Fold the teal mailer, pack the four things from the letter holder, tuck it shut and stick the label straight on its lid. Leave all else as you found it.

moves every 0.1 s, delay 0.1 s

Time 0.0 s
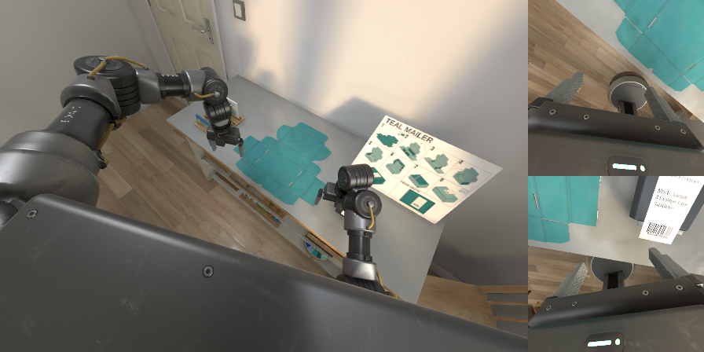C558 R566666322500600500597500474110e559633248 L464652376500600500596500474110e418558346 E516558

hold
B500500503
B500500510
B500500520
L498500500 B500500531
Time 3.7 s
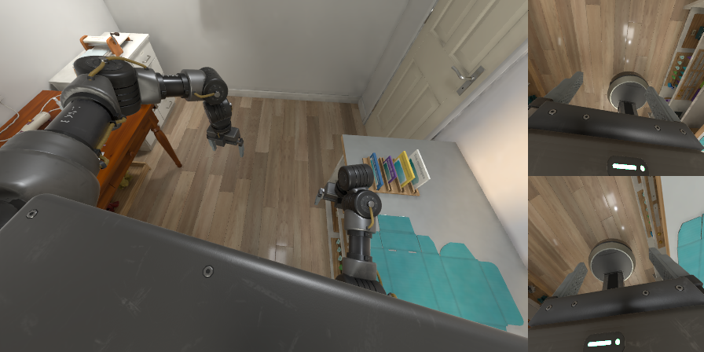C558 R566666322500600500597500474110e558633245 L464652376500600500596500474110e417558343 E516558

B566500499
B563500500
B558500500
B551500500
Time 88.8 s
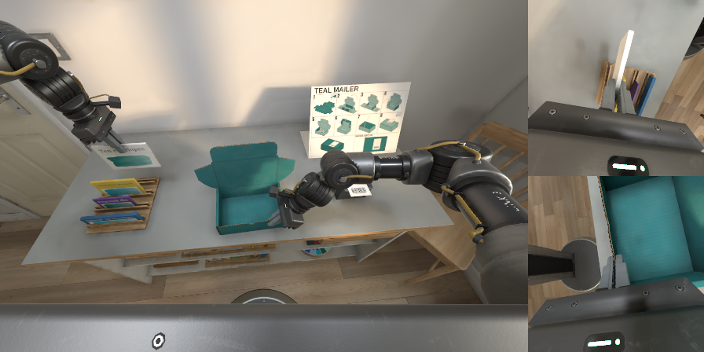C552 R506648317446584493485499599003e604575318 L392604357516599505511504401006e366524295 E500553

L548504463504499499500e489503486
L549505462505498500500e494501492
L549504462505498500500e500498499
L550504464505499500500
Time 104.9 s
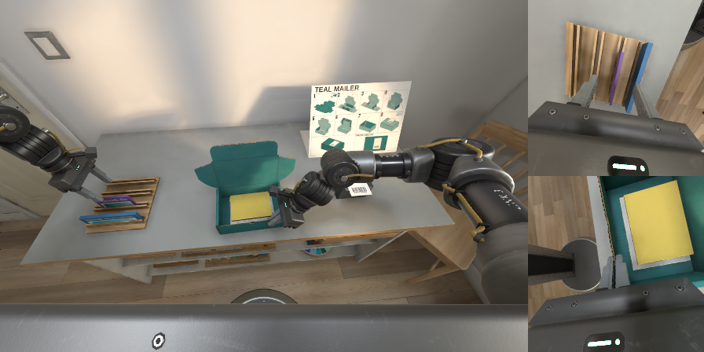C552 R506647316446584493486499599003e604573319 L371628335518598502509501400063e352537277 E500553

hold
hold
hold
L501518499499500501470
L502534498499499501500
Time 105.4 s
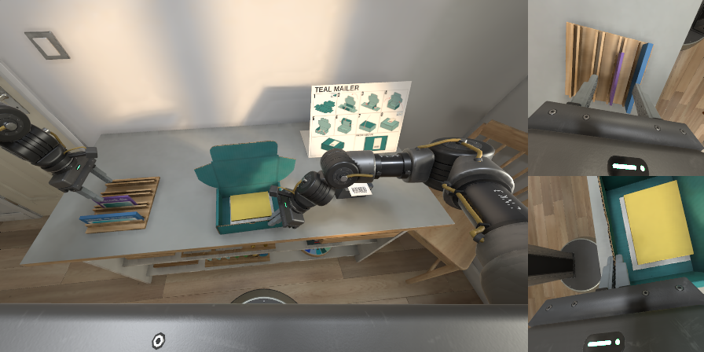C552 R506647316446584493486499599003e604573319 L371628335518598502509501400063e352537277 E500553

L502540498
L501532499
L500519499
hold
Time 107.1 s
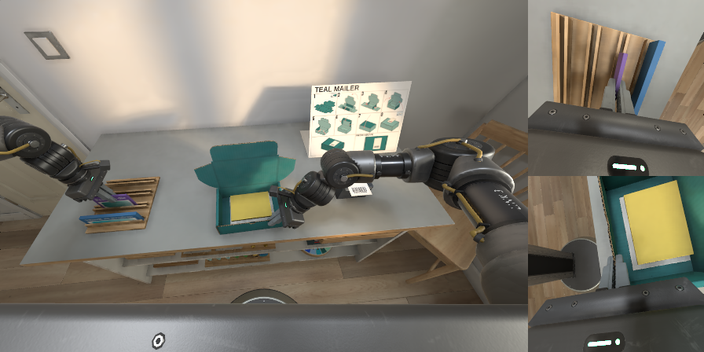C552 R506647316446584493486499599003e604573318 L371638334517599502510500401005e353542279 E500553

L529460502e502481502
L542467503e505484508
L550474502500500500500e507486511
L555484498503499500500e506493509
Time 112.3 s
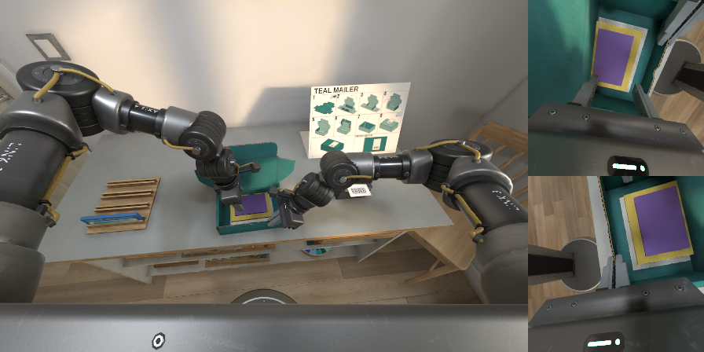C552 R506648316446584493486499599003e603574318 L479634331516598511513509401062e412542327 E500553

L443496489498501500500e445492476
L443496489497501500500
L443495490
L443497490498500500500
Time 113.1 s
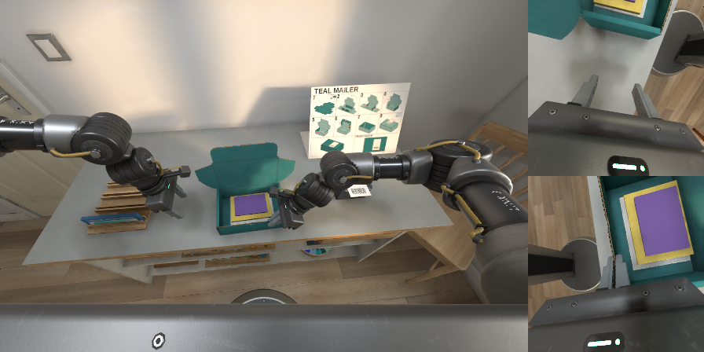C552 R506648316446584493486499599003e604574318 L434631323517598506511504401062e369539301 E500553

L443502497e468499456
L443503499499500501500
L442504499498501501500
L442504499
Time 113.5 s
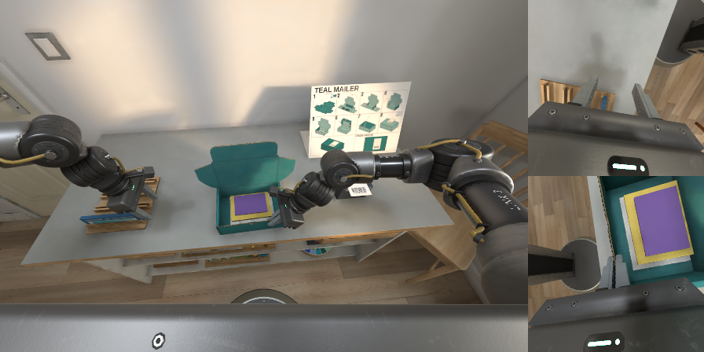C552 R506647316446584493486499599003e604574318 L413631321517598505511503401062e355539283 E500553

L442504500499500500500
L442504500499500500500
L443504500
L446504499499501501500e494501483
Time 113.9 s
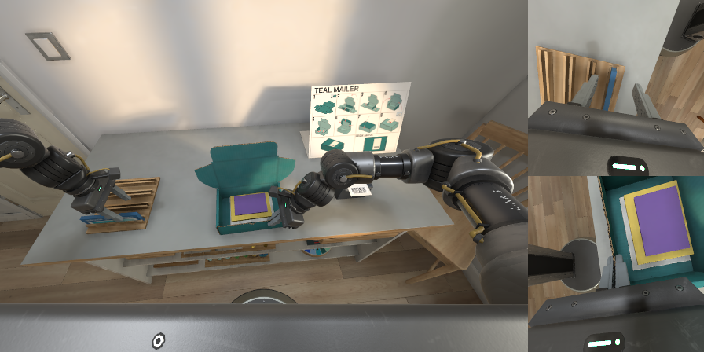C552 R506647317446584493486499599003e604574318 L387632321517598502510501400062e348541270 E500553

L465503499e498498492
L485501500
hold
hold
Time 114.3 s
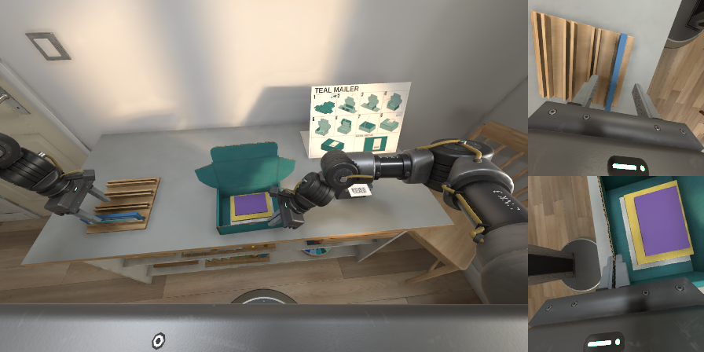C552 R506648316446584493486499599003e604574318 L372634320517599501509500400062e347541265 E500553

hold
hold
hold
L501500502
hold
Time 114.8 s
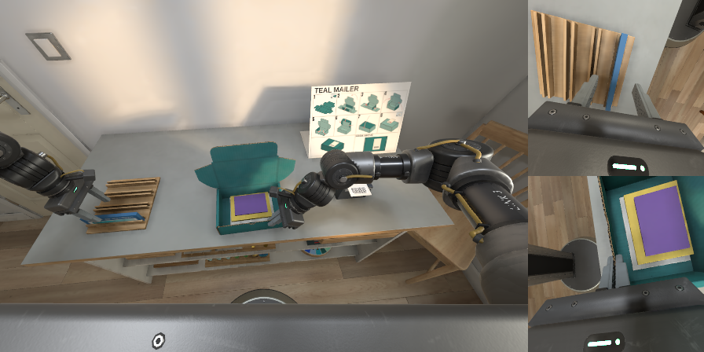C552 R506648316446584493486499599003e604574318 L372634321517599501509500400062e347541265 E500553

hold
L500500500
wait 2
L500517500500499499470
L500534499500498499500
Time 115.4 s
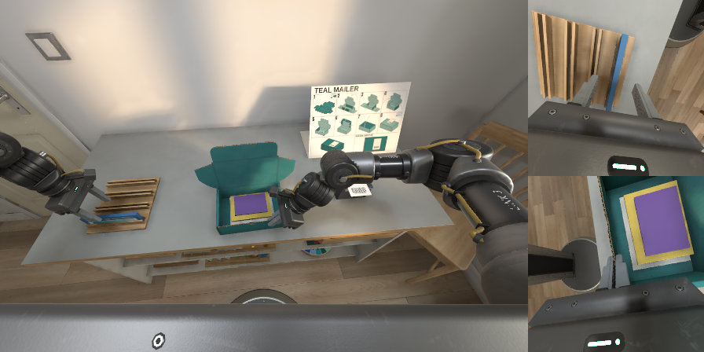C552 R506648316446584493486499599003e604574318 L372634321517599502509500400062e347541266 E500553

L499540498
L500533499
L500519500
hold
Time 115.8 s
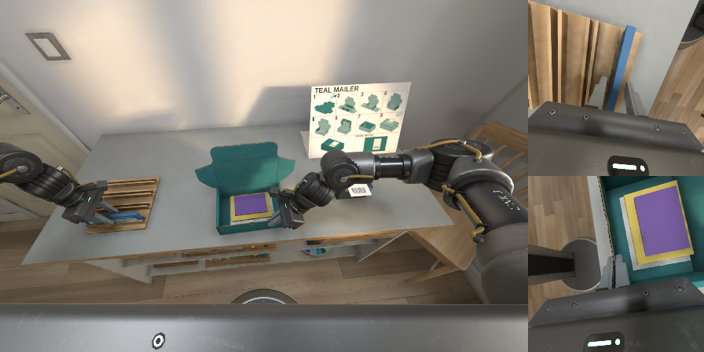C552 R506648316446584493486499599003e604574318 L373648320517598501510500401032e348546269 E500553

hold
L500500500
hold
L500500500500500500468
hold
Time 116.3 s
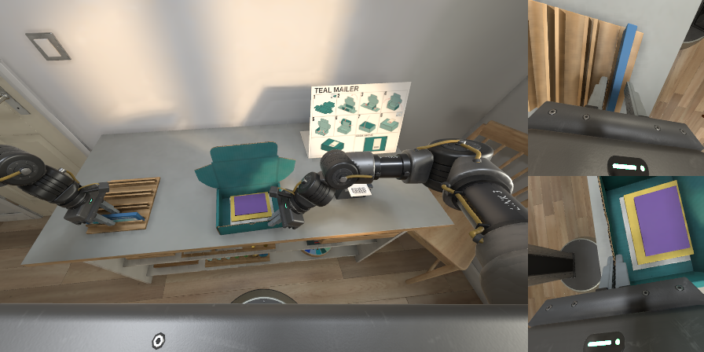C552 R506648316446584493486499599003e604574318 L372649321517598502511500401032e348546269 E500553

hold
hold
hold
hold
L500490500
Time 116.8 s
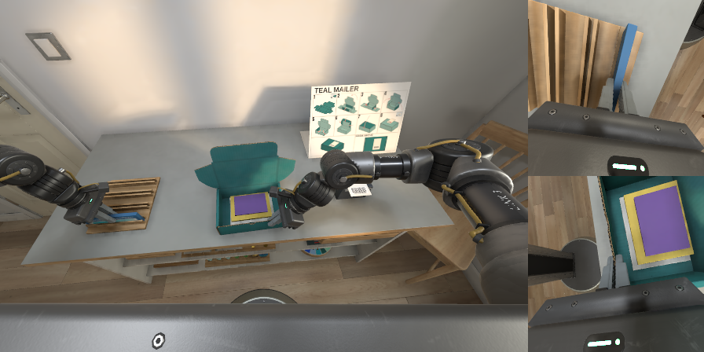C552 R506648316446584493486499599003e604574318 L372649320517598502510500401011e348546269 E500553

L500472500
L508460501
L521459502
L535466504e502486507
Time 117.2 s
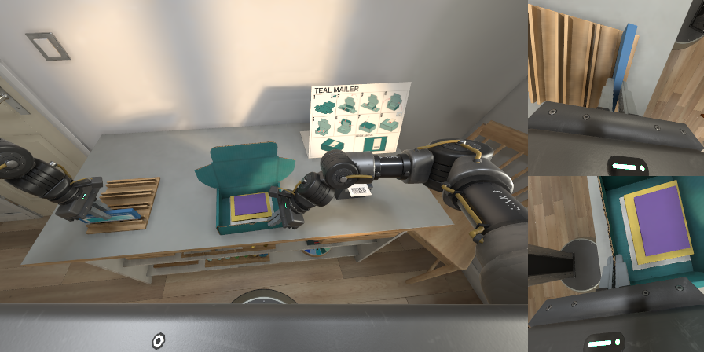C552 R506648316446584493486500599003e604574318 L372642320517598502511500401011e347544266 E500553

L545472506500500500500e507487516
L552479507501500500500e508487521
L556487508503499500500
L558493509505499500500
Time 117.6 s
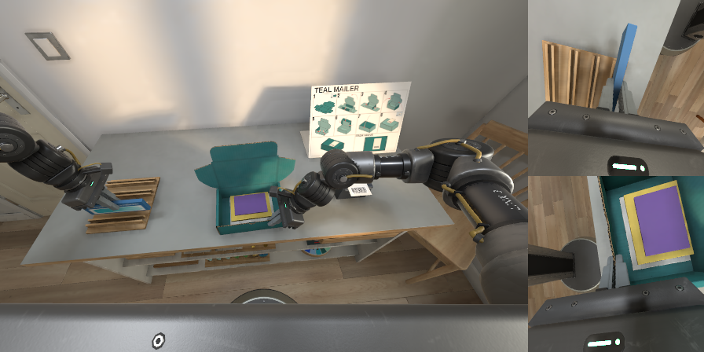C552 R506647316446584493486499599003e604574318 L389628322517599503511501401011e349539271 E500553

L558497510506499500500
L558498511507499500500
L559499511507499500500e526496541
L559499510507499500500e532494544
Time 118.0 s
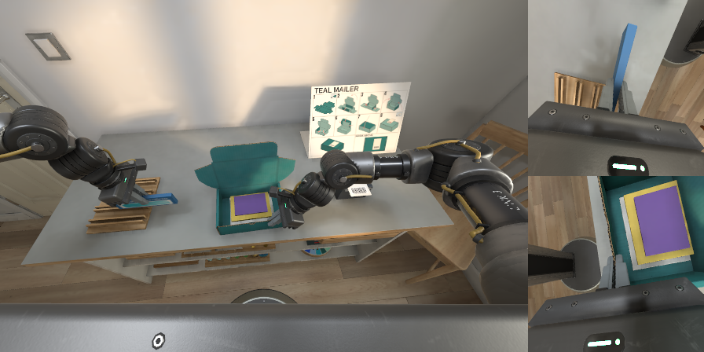C552 R506648316446584493486499599003e604574318 L412626326516598511513509401011e356537284 E500553

L559499509507499500500
L558499508507499501500
L558500508508500501500
L559500508508500501500
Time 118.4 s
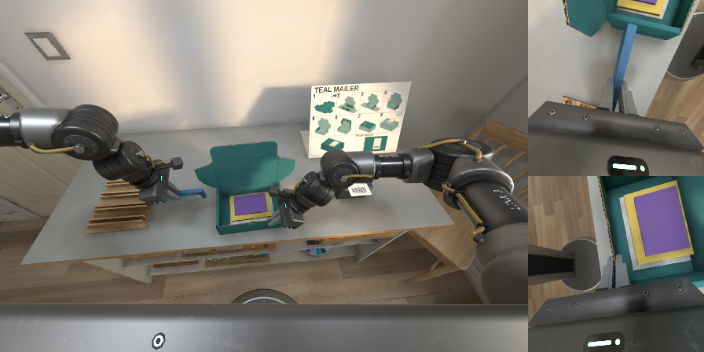C552 R506647316446584493486499599003e604574318 L435625330515597520514518403011e370535303 E500553

L559500507508500500500e561498542
L558500507507500501500e569495539
L557501507507500501500e571496533
L559501507508500501500e576499528
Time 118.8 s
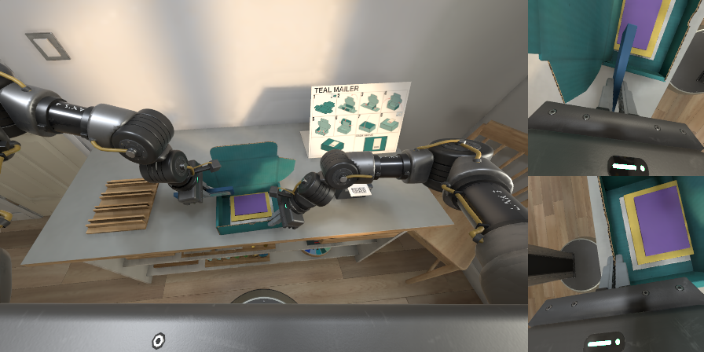C552 R506648316446584493486499599003e604574318 L458626333513594531514529405011e394535320 E500553

L559501507508500501500e575499521
L554504507508500501500e570502514
L545512506507500501500e561511509
L532525506507500501500e544522504
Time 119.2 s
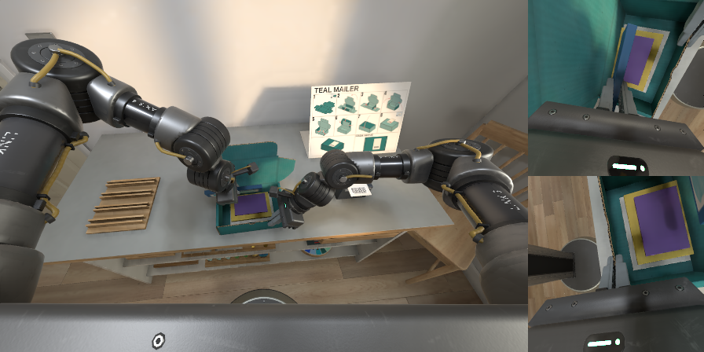C552 R506647316446584493486499599003e603574318 L481626336512591540513539409011e424534329 E500553

L519539507506500500500e527536503
L508542506505501500500e512539500
L501533504
L499518503501500500500
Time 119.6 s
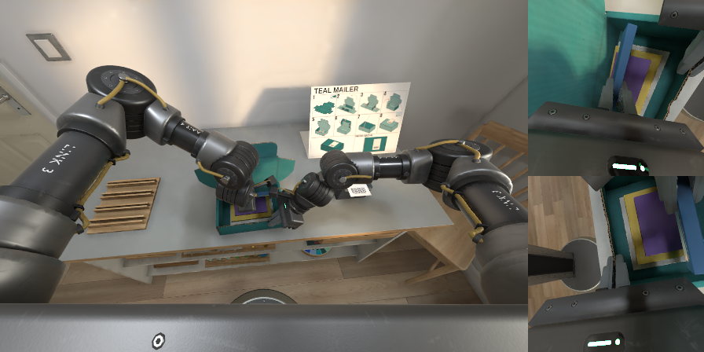C552 R506647316446584493486499599003e603574318 L491640338511587547513546412011e437547330 E500553

hold
hold
L499500500
hold
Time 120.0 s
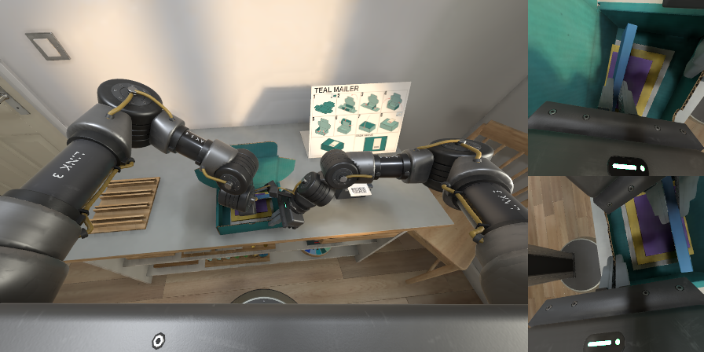C552 R506647316446584493486499599003e604574318 L491644339511587548513547413011e436551330 E500553

hold
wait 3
L500500499
hold
L500500500
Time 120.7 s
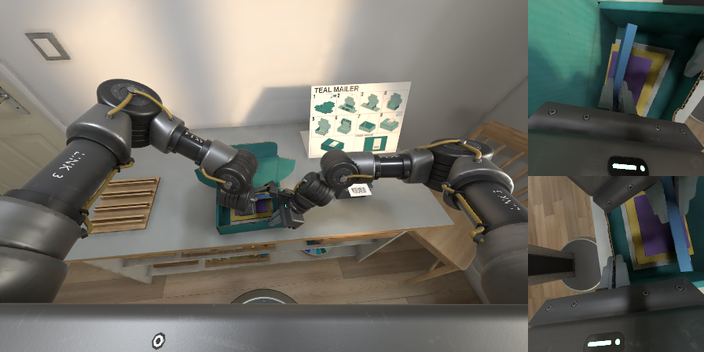C552 R506647316446584493486499599003e604574318 L490644339511587548513547412011e436551330 E500553

hold
L499501501499500500540
L499502504494500499540
L499503507489500498540
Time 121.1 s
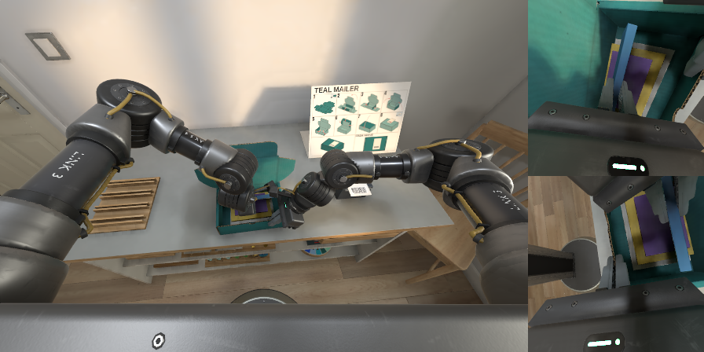C552 R506647316446584493486499599003e604574318 L490644339511588547513546412011e436551330 E500553

L500507502486500498540
L501512494484500498536
L502514489483500498500
L501512489482500497500
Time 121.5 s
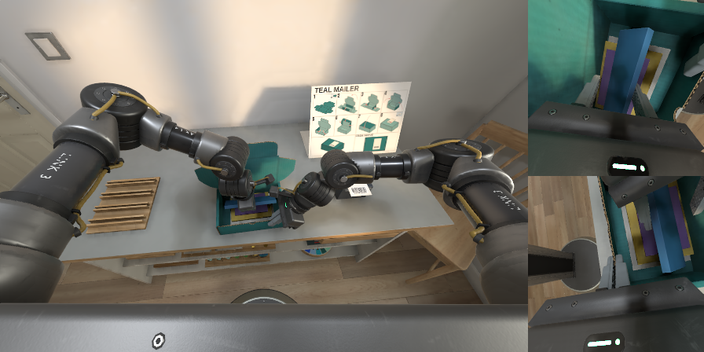C552 R506647316446584493486499599003e604574318 L490648339513595529514527405062e429552330 E500553

L501506489486500498500
L501497491491500498500e495495500
L501477493
L499459495498500499500
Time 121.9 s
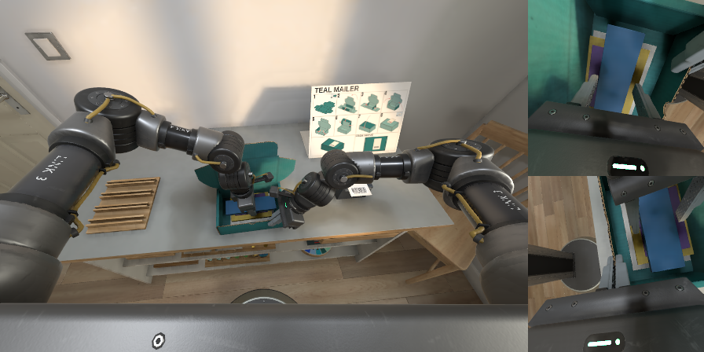C552 R506647316446584493486499599003e604574318 L491650335516598514514511402063e426554329 E500553

L494459489499500495500
L487472481499501489500
L481487471498501484500
L477496466497501481500
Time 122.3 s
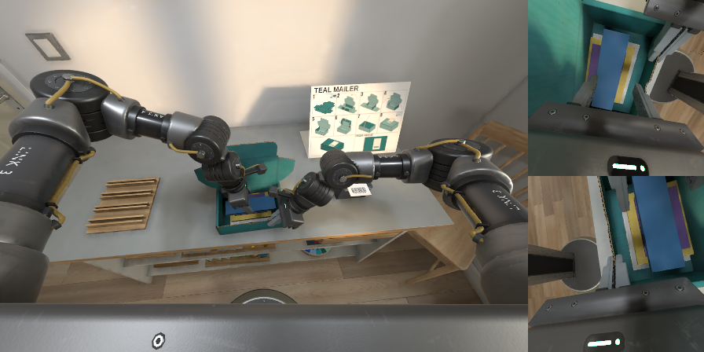C552 R506647316446584493486499599003e603574318 L488635329526596512514508401063e416545328 E500553

L476500463497501480500e424527467
L477502465497501481500
L483510474498501485500
L490522484499501491500
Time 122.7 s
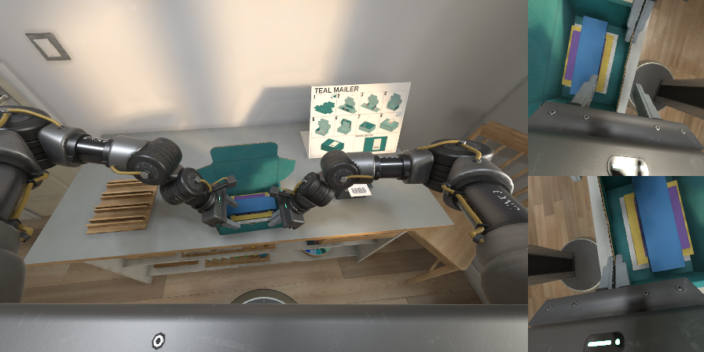C552 R506648316446584493485499599003e604574318 L479635315549587508514501401063e389555317 E500553

L496530494
L500533498
L500523500500500499500
hold
